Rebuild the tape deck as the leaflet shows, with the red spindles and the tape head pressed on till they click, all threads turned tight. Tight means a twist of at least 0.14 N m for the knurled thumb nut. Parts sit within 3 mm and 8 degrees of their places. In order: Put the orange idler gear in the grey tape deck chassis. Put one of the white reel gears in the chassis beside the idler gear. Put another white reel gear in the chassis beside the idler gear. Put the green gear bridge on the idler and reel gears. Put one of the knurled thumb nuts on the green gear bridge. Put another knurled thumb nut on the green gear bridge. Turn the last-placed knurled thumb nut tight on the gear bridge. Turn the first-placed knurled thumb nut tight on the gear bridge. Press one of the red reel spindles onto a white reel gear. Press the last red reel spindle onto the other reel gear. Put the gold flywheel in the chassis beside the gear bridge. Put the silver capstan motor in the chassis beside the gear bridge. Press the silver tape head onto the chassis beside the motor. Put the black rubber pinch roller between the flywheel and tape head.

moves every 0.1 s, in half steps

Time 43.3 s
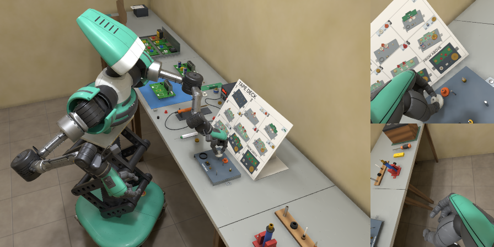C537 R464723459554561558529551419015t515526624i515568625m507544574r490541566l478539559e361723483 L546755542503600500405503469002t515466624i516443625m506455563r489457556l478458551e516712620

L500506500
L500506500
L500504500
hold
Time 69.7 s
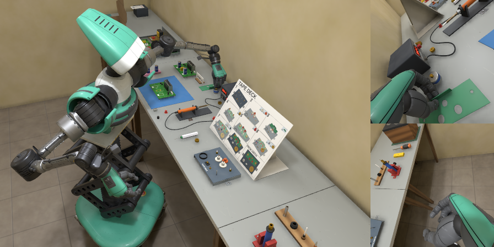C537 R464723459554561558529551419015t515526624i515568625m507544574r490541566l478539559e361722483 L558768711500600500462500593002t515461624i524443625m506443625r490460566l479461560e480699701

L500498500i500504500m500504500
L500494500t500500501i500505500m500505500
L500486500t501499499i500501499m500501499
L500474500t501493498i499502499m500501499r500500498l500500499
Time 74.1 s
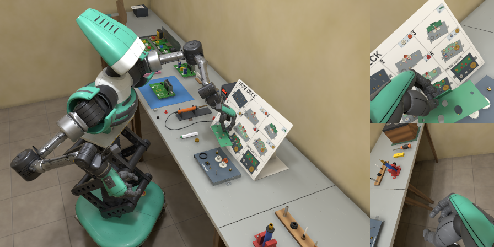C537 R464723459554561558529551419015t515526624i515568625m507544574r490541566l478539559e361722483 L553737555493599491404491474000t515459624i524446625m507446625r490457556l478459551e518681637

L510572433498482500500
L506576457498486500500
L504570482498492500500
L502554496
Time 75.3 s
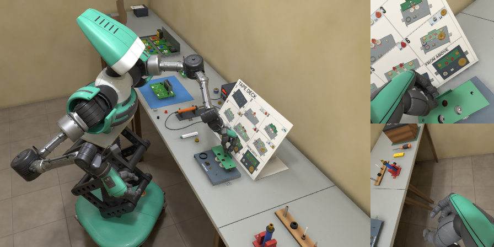C537 R464723459554561558529551419015t515526624i515568625m507544574r490541566l478539559e361722483 L554756545493599489409489460000t515459624i524446625m507446625r490457556l478459551e518691623

L500508500
L500508500
L500506500
hold
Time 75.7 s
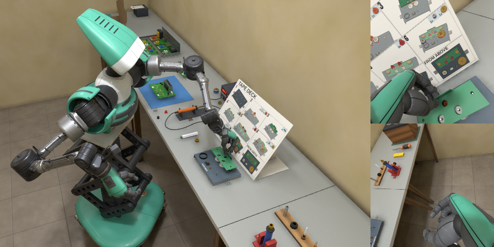C537 R464723459554561558529551419015t515526624i515568625m507544574r490541566l478539559e361722483 L554758544492599489409488460000t515459624i524446625m507446625r490457556l478459551e518692622

hold
hold
L500502500
L500504500502498500500
L500506500
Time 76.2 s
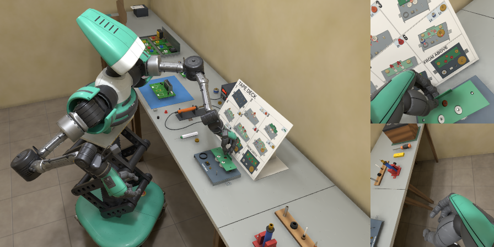C537 R464723459554561558529551419015t515526624i515568625m507544574r490541566l478539559e361722483 L554759544492599489410489459000t515459624i524446625m507446625r490457556l478459551e518693622

L500504500
L500504502
L500504502e500496498
hold
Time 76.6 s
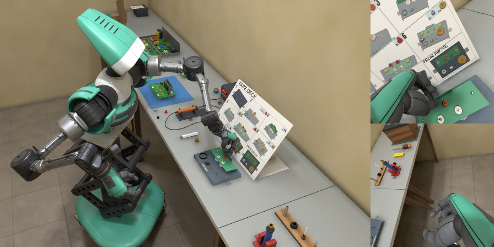C537 R464723459554561558529551419015t515526624i515568625m507544574r490541566l478539559e361722483 L554760544492599489410489459000t515459624i524446625m507446625r490457556l478459551e518693621

hold
hold
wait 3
L498498500
hold
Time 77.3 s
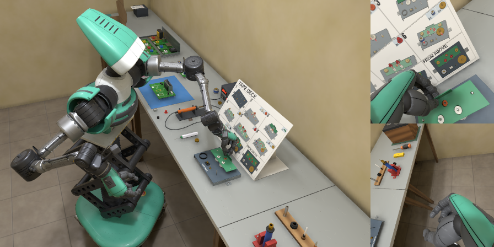C537 R464723459554561558529551419015t515526624i515568625m507544574r490541566l478539559e361722483 L554760544493599489410489459000t515459624i524446625m507446625r490457556l478459551e518693621

hold
hold
L500502502
L500506500
L500508500
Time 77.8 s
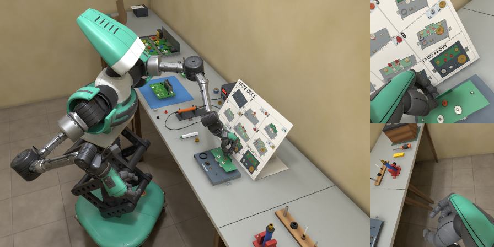C537 R464723459554561558529551419015t515526624i515568625m507544574r490541566l478539559e361722483 L554761544492599489410489459000t515459624i524446625m507446625r490457556l478459551e518693621

L500506500
L500504500
L500504500
hold
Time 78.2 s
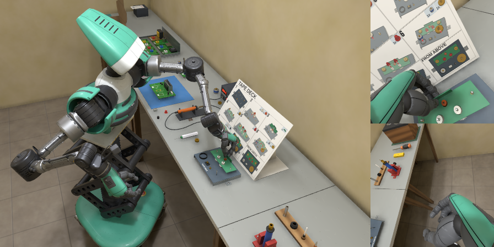C537 R464723459554561558529551419015t515526624i515568625m507544574r490541566l478539559e361722483 L554762544493599489410489459000t515459624i524446625m507446625r490457556l478459551e518694621

hold
hold
Lt501496498i500502499m500502499
Lt500501500i500501500m500501500
Li500499500m500499500
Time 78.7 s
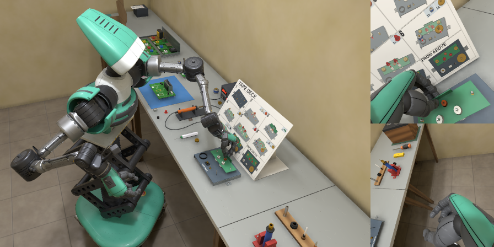C537 R464723459554561558529551419015t515526624i515568625m507544574r490541566l478539559e361722483 L554762544493599489410489459000t515460624i524446626m507445625r490457556l478459551e518694621

Lt500501500i500498500m500498500
Lt500502500i500497500m500497500
Lt500503500i500497500m500497500
Lt500509500i500492500m500492500r500500503l500500502
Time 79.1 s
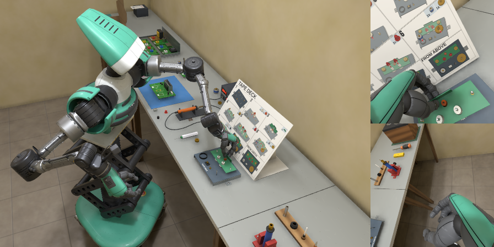C537 R464723459554561558529551419015t515526624i515568625m507544574r490541566l478539559e361722483 L554762544493599489410489459005t515463624i524443626m507442625r490457556l478459551e518694621

Lt500512500i500490500m500490500r500501504l500501503
Lr500502507l501502506
hold
Lr500500504l500500503
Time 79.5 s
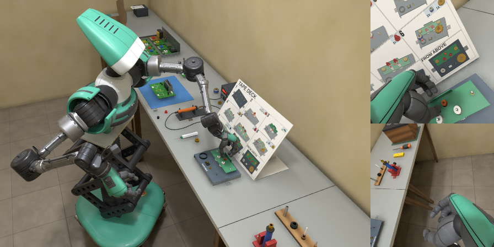C537 R464723459554561558529551419015t515526624i515568625m507544574r490541566l478539559e361722483 L554762544493599489410489459025t515474624i524433626m507433625r490459563l479461557e518694621

Lr500500502l500500502
L500498500r500500502l500500502
hold
L500484500
L500462500r500501501l500500501
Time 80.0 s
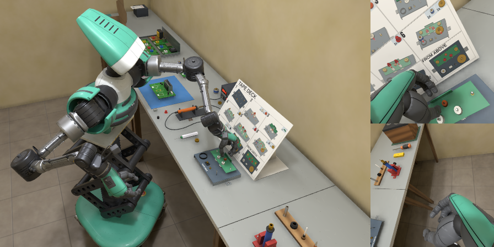C537 R464723459554561558529551419015t515526624i515568625m507544574r490541566l478539559e361722483 L554760544493599489410489459026t515474624i524433626m507433625r490459565l479460559e518693621

L499436506
L495416514500498500500e498454520
L489414537502494500500
L482428568502492502500
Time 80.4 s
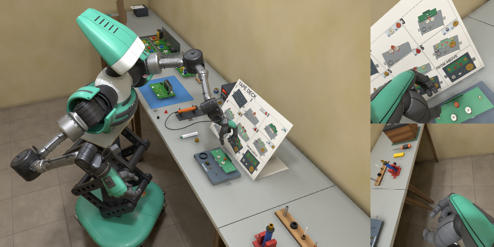C537 R464723459554561558529551419015t515526624i515568625m507544574r490541566l478539559e361722483 L553744549493599490410490457026t515474624i524433626m507433625r490460566l478461560e518685626

L476456594502488502500
L474478609502484502500
L470494615504482502500e492490595
L468500615504480502500e486492596
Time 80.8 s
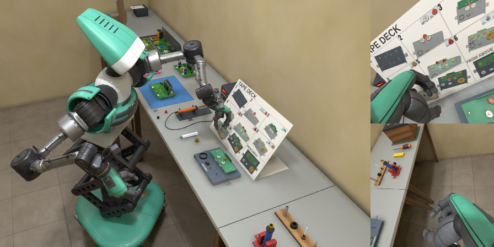C537 R464723460554561558529551419015t515526624i515568625m507544574r490541566l478539559e361722483 L548739571494599491416490447026t515474624i524433626m507433625r490460566l478461560e517682644

L468502615504476502500
L468502615506472501500
L470500615506470501500
L468502615506468503500
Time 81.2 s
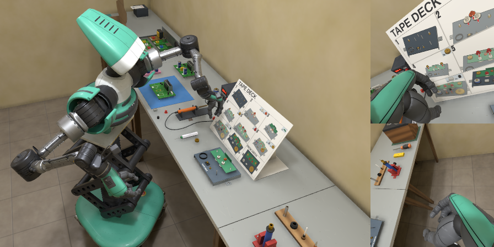C537 R464723459554561558529551419015t515526624i515568625m507544574r490541566l478539559e361722483 L541739595496600493427492432026t515474624i524433626m507433625r490460566l478460560e513683662

Re500498500 L470502617506464503500e461496580
L472500617506462501500e457492576
Re498496500 L476500617504460500500e450502575
L480502616504460502500e448518573
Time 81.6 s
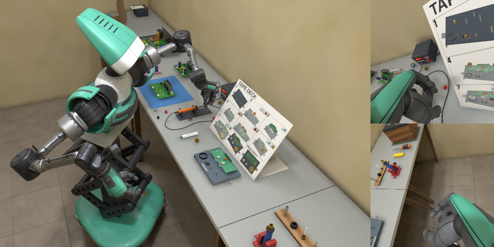C537 R463723459554561558529551419015t515526624i515568625m507544574r490541566l478539559e361722483 L536739618497600494448494415026t515474624i524433626m507433625r490460566l478460560e504683679

L486504616506460501500e448526567
L492500611506458501500e445518559
L500500610506458499500e444504551
Re502504500 L508500610504458500500e448494543
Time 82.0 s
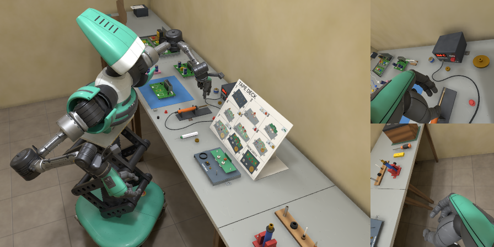C537 R464723459554561558529551419015t515526624i515568625m507544574r490541566l478539559e361722483 L535739641498600496474496403026t515474624i524433626m507433625r490460566l478460560e492686692

L525500604504458500500e458494530
L547504594504458500500e483496510
L569506580506460499500e507494493
L584514567506460499500e532492475
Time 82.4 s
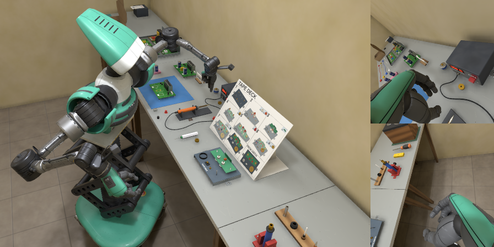C537 R464723459554561558529551419015t515526624i515568625m507544574r490541566l478539559e361723483 L545740659499600498502498400026t515474624i524433626m507433625r490460566l478460560e487685695

L583534553506460499500e543488464
L570556540504462498500e547492460
L547568528504468496500e539510468
L526566516504476496500e530518477
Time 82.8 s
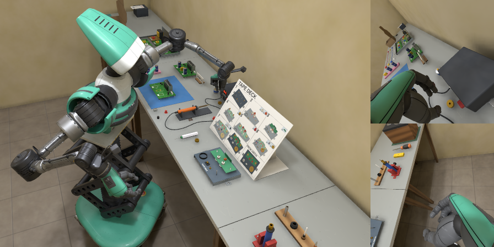C537 R464723459554561558529551419015t515526624i515568625m507544574r490541566l478539559e361722483 L558751666499600500527500404026t515474624i524433626m507433625r490460566l478460560e496685688

L510548505502486498500e519514486
L502522502e507508493
L500506500
hold
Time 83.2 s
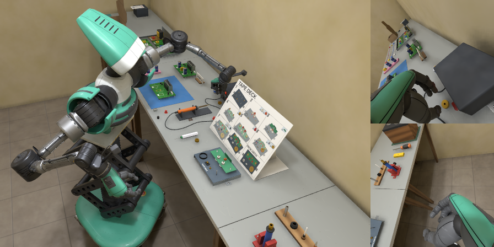C537 R464723459554561558529551419015t515526624i515568625m507544574r490541566l478539559e361723483 L558756666500600500531500405026t515474624i524433626m507433625r490460566l478460560e498687686

hold
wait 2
Re500498500 Le500512504
Le497524506
L500500500e499532506
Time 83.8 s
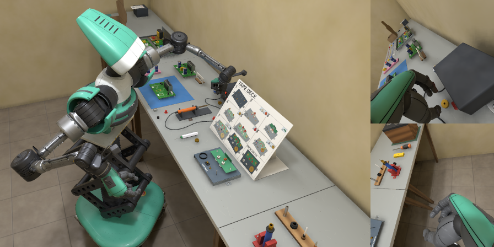C537 R464723459554561558529551419015t515526624i515568625m507544574r490541566l478539559e361722483 L559756666500600500531500405026t515474624i524433626m507433625r490460566l478460560e498689687

Le497526506
L500500498e498526504
Le500526502
hold
